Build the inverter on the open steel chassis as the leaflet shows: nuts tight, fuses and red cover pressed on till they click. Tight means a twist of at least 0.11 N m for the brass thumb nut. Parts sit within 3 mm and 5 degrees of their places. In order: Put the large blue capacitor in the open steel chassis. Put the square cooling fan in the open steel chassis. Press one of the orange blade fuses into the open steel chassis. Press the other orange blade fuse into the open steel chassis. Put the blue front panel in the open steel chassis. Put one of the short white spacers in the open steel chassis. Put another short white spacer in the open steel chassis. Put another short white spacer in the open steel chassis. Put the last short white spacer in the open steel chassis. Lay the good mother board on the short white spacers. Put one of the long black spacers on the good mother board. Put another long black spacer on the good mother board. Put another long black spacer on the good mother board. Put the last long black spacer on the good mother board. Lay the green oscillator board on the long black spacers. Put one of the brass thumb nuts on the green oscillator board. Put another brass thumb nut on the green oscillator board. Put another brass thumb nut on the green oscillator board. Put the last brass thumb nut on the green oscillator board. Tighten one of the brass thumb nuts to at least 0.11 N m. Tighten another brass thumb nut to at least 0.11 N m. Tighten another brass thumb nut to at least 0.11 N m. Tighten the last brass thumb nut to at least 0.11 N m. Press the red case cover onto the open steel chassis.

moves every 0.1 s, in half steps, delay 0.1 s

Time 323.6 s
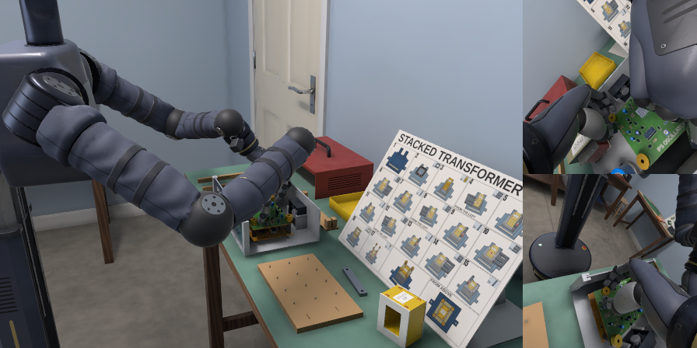C521 R494621501499600501412499547018t514530624i523562625m506563625r490540563l479539557e475585428 L505622533500600500400500496020t515471624i524436625m506436625r490460566l479461560e433590596

Le528428529
Ri502504501 Le525430523
Le525426516
Le526420510
Ri501504500 Le522436503
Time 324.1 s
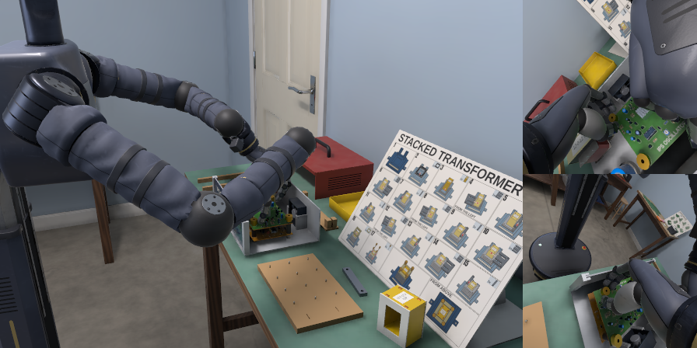C521 R494621501499600501412499547018t514530624i524563625m506563625r490540563l479539557e475585428 L504622533500600500400500496020t515471624i524436625m506436625r490460566l479461560e441570603

hold
hold
hold
Rt501501500i501505501r500500503l500500502
R495500497499496498500t501505500i500499501m500496500 L498498500500496500500t500496500i500505500m501504500
R495500497499492498500i500498501l500500502 L498498500500494500500
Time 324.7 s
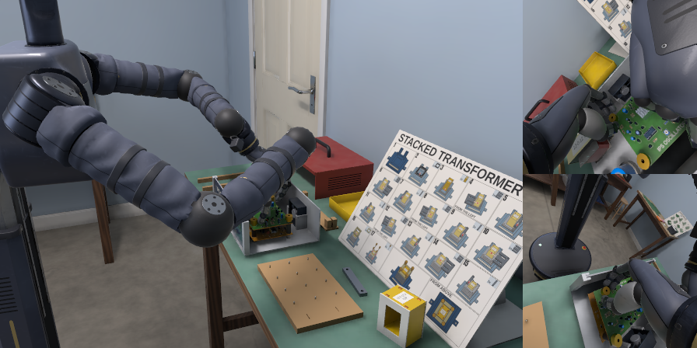C521 R494621501499600500411499546017t514531624i524563625m506563625r490540564l479539558e476585428 L504622533499600500400499495019t515470624i524436625m506436625r490460566l479461560e443562604

Rt501500500i500496500m500496500 Lt500496500i500505500
R498502500500508500500t501504499i500500499m501500500 L500498498500510498500t500498499i500500499m500499500
R498502500500548500500t501511497i500498499m500498499r500500498l500500498 L500500498500548500500t501491497i499503498m499502499r500499499l500500498e483484527
R498500500500586500500t502519494i499495498m500495497r500500497 L500500500500584500500t502483494i499507497m499506497r500500497e476464541
R496500499500590500500t503522492i499492497m499493496r500500497l501500497 L500498502500588500500t502480493i499508498m499508497l501500497e484450533
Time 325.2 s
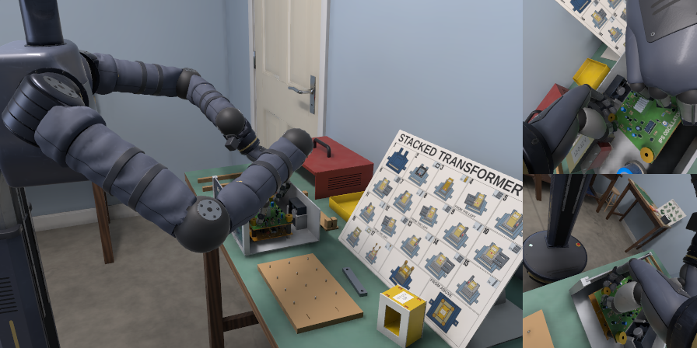C521 R494622500500600500423500564011t514533624i523560625m506559624r490540565l478539558e474586425 L504622533499600500402499518011t516467624i523442624m506440624r491460565l479461559e442561606

R496500499500576500500r500500497 L500498502500576500500i499507498m500507497r500500497
R498498501502568500500i499492497m500493497r500500497l501501498 L501498502498568500500t500482494m500507497r500500497l501499497
R498498501502566500500t506520493r500500497l501501498 L501498502498566500500i498508497
R497498503500566500500r500500497l500500498 L502498500498564500500r499500497l500500498
R497498503500564500500t506520493l500500498 L502498500498562500500t499483493l500500498
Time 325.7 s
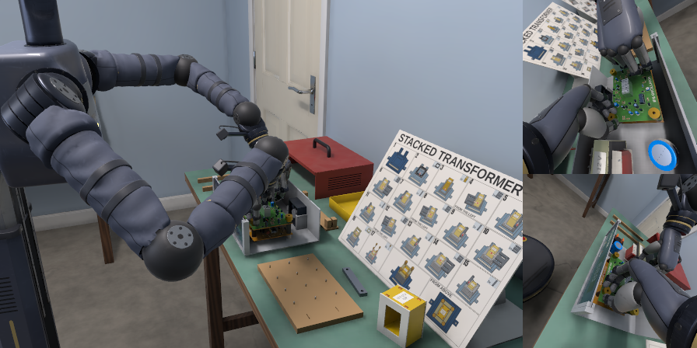C521 R494622500500600500482500598008t513535624i524559624m506558624r490540560l479540555e465590411 L504622533499600501436499577008t517465624i523443624m506441624r491460561l480460555e440552611

R495498503502564499500r500501497l500500498e464530487 L502496500498564500500t499482493r500499497l500500498e504546484
R495498503500572498500e456546502 L504496499498572500500e507574469
R497500503500586500500t506520493l500501498 L502498499498586500500r500499498l500499498e519578447
R497498503502586500500 L502498499498586500500
R497498503502552500500r499501499 L502496499498552500500
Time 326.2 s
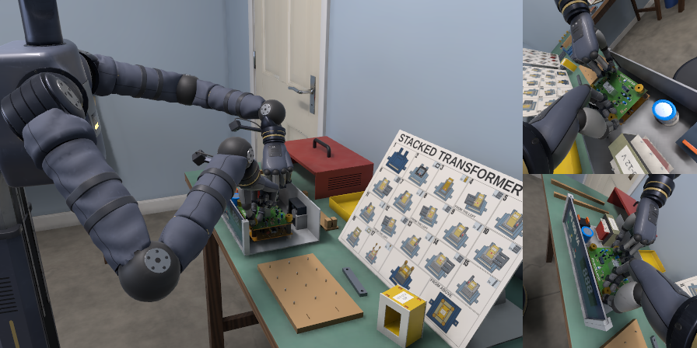C521 R494622500500600499550501587008t513535624i524558624m506558624r490541557l478541552e455598408 L504622533500600500500500600009t517465624i523443624m506441624r490459557l479460552e443565604

R499498504502518500500 L500496498500518500500t498483493r499498499l500499499
hold
hold
R497498503500504500500t505514495i498494498m500495498r500501500l500501500 L502496499500504500500t498488496i499506498m500505498
R497498503500508500500t501504499i499498500m500499500r500501500l500501500 L502496499500506500500t500496499i500502499m500501499
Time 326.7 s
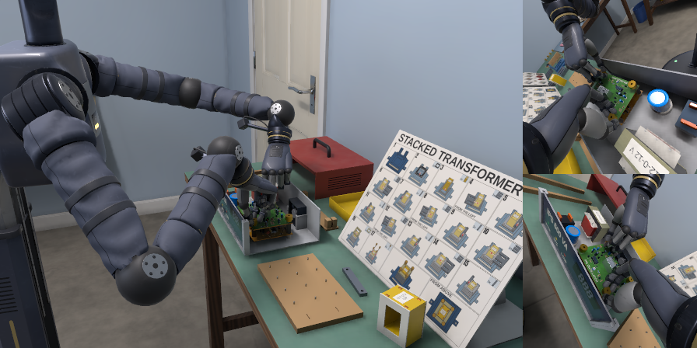C521 R494622500500600500563500578008t513535624i524559624m506558624r490542556l478541551e453601410 L504622533500600500515500599009t516465623i523443624m506441624r490457556l478458551e446567599

R497496503500504500500t500499500i500501500m500501500r500499500l500499500 Lt500501500i500499500m500499500r500501500
R497496503500492500500t500498500i501502500m500502500r500499500l500499500 L500494498500492500500t500502500i500498500m500498500
R499496504500456500500t501497500i501503500m500503500 L500492498500456500500t499502500i500498500m500498500
R500494502500422500500i500502500 L500494500500422500500
R500494500502412500500i500499500e529466491 L498498501500412500500
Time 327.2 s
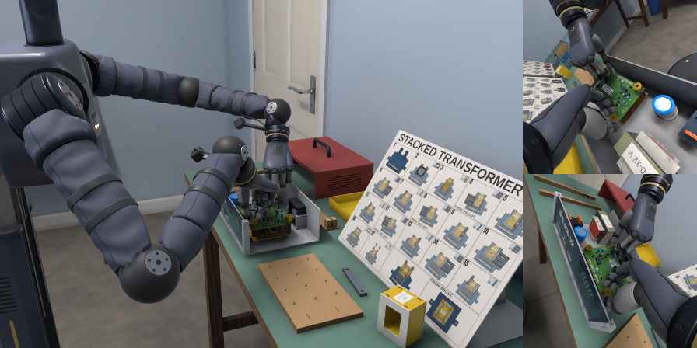C521 R493621500500600499546501589015t513531624i525562625m506561624r490541556l478541551e455599409 L505621533500600501495499600015t517469624i523440625m506439624r490458556l478458551e444566601

R500496498502418500500 L498498500500418500500
R502498500502424500500 L500498500498424500500e477494527
R502500500500422500500 L499502498498422500500i500499500r500500502l500501501e477532511
R500500500500418500500t500499500i500501500m500501500r500499502l501500501 L499502498500418500500t499501500i500498500m500499500r500500504l500501503e475572492
R500498500500414500500i500502500l501499503 L501500502500414500500i500497501m500498501r500501503e477598468
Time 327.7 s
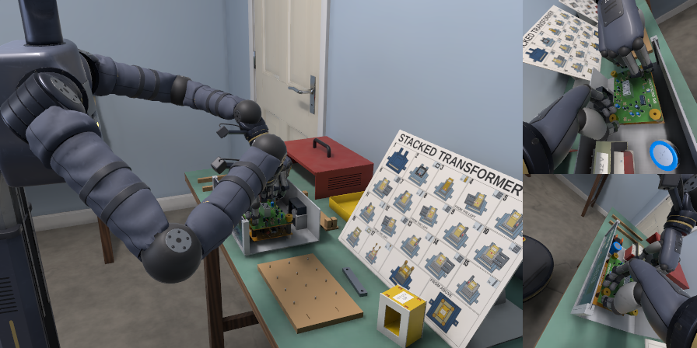C521 R493621500500600499470501595016t514531624i524560625m506562625r490541556l478541551e464592412 L504621533500600500427500568016t516469624i523439625m506438624r490458557l478459551e436567611

R500502500500404500500m500501500l501499504 L501504502502402500500e486598447
R500508500500394500500r500500502 L500508502502392500500i500499500r500500503l500500502
R502506500500424500500t501500500 L500506500500422498500t500501500r500500504
R500502500500470502500r500500502l500500501 L500502500502468500500l501502503
Ri500502501r500500502 Li500499500r500500502l501502503
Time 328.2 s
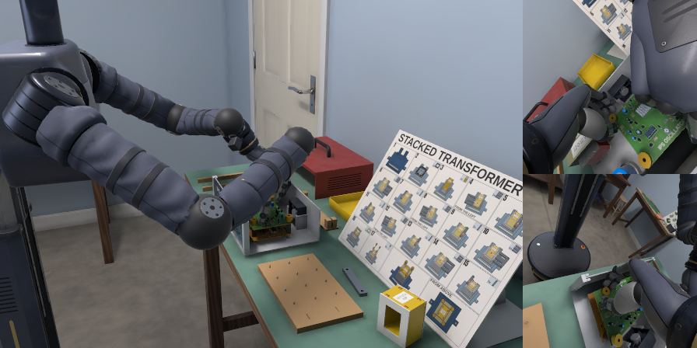C521 R494621501500600500412500547017t514530624i524561624m506563625r490540560l478540555e475586428 L505622533501600499400500497019t515470624i523437625m506436625r490459562l478460555e434587599

L499498498502500500500r500500502l501501503
Ri500503501 L498500500r500500502
Rt500502500i500501501m500499501r500500505l501499504 Lt500499500i500501500m500502500r500501502l500500502
R497500497499496498500t500505500i500497500m500496500 L498500500500496500500t500497500i500504500m500504500
R497500497499494498500m500496500e504492499 L498500500500492500500m500505500
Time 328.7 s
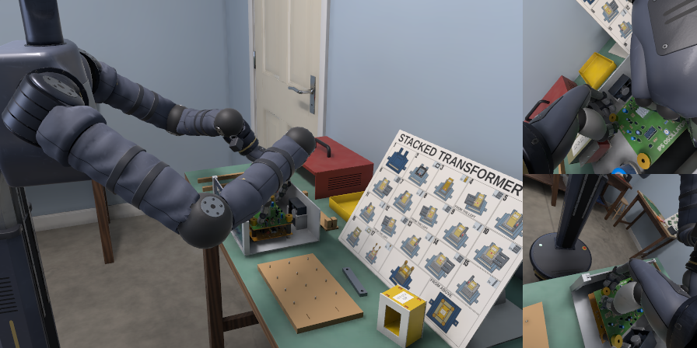C521 R494621501499600500411499546017t515530624i523562625m506562625r490540564l479539558e475586429 L504622533500600500400500496018t515470624i523436625m506437625r490460566l479461559e434587598

R498502500t501501500i501500500m500500499e507488496 L500500500500496500500t500497500i500504500
R500502500500504500500t501508497i500498499m500498499r500500499l500500499e504490491 L500500500500504500500t500502500i500501500m501500500
R500502500500542500500t502516495i499495498m500495498r500500497l501500497e487504462 L500500500500542500500t500495499i500502500m500502499r500500499l501499499
R498502500500588498500t502520493i499492497m499492497 L500500500500588500500t501486496i499505498m500506497r500500497l501499498
R496500499500600498500r500500497l501501497e450532426 L498498500500602500500t502480493i499508497m499509496l501500497e489450553
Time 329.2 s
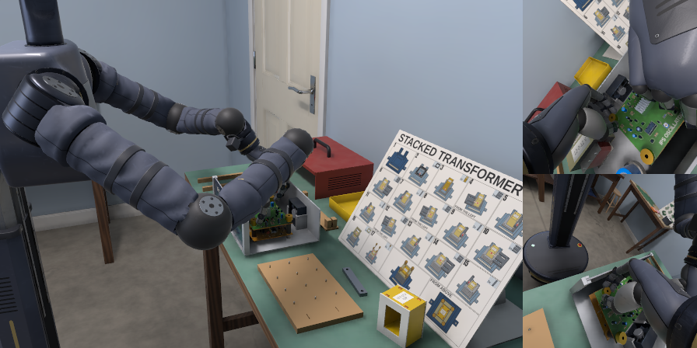C521 R494622500500600499422501563009t514534624i523559625m506558624r490540564l479539558e475585425 L504622533499600500401499516012t516468624i524441625m506442625r490460565l479461559e434586600

R498498501502594500500t504519493i498491497m499493497r500500497l501500497 L500498500498594500500r500500497l501500497
R500498502502590500500 L500498500498588500500t501482494i499508497m500510496r500500497
R498500501502588499500t506519493m500493497r500500497l500500498 L500496500498588500500m500509496r500500497l500500498
R498500501502586499500l500500498e458524467 L500498500498588500500t500482494r500500497l500500498
R497498503500590500500r500501497l500500498e449552498 L500498498498590500500l500500498
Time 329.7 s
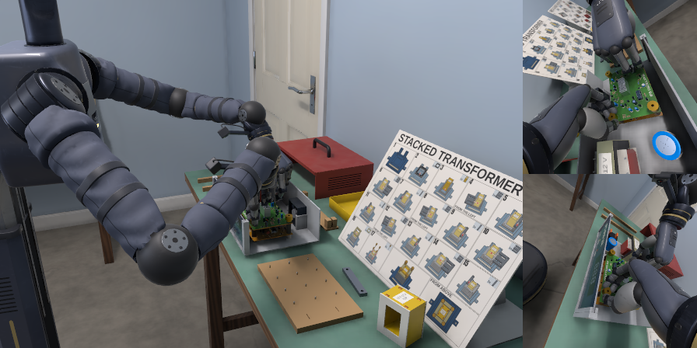C521 R494622500500600500499500600008t513535623i523558625m505557624r490540560l479539554e463590409 L504622533500600501449499586008t517465624i524442624m506443624r490460561l479461555e434576608

R497500503500596500500e449560516 L500498498498596500500r500499497l500499498
R500498502500592498500r500501498l500501499 L500498498498590500500
R500498502502556499500 L500496498500554500500t499483494l500499498
L499496498500518500500
R500498502500504500500r499501499l500501499 L499496498500504500500t499484494i498507498m500507497r500499499l500499499
